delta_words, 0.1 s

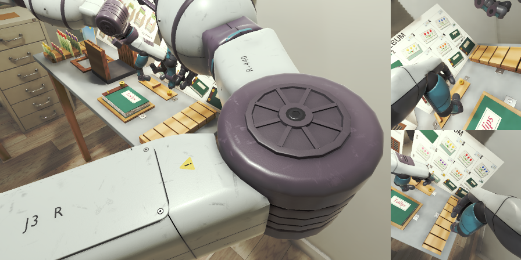R -31 387 601, -24 94 -24, 65 34 68, 14, tips 21 40 153, 34 75 154, 10 75 155. L -124 505 790, 0 100 -1, -96 0 -28, 17, tips 24 -32 133, 26 -85 136, 9 -55 92. Base. Camera 578, 4 69 72, 100 -6 0

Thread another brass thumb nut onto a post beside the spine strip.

R right 0 tipaway 0 close 1t500500500i500500500m500500500 L right 39 down 10 away 3 tipaway 0 open 1t500499500i499500500m500500500 B500500500
